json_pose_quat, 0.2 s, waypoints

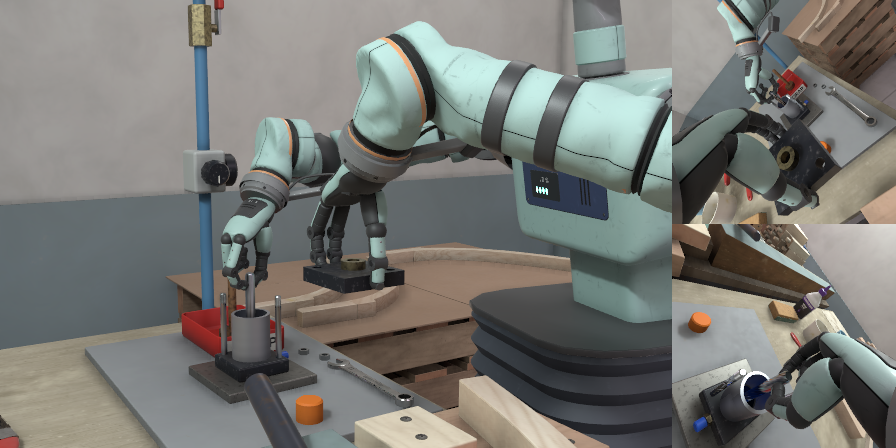R 536 -24 127, 3 5 -100, 75 65 6, 1, tips 15 28 91, 16 47 92, 5 37 53. L 477 202 195, 0 0 -100, -28 96 0, 66, tips 13 1 105, 20 -77 105, 5 -77 105. Base. Camera 705 865 346, -30 -94 -15, -95 31 0
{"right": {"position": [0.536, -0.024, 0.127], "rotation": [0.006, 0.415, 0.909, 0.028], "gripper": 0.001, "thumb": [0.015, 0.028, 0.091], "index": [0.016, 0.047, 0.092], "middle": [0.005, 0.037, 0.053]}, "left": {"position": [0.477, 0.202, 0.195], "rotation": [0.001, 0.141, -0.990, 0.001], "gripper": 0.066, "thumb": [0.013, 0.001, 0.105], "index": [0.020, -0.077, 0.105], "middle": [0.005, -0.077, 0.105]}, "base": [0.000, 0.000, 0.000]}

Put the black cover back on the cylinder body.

{"right": {"gripper": 0.000, "thumb": [0.015, 0.028, 0.090], "index": [0.016, 0.046, 0.092]}, "left": {"position": [0.483, 0.180, 0.195], "gripper": 0.051, "thumb": [0.013, -0.011, 0.106], "index": [0.020, -0.071, 0.106], "middle": [0.005, -0.072, 0.104]}}
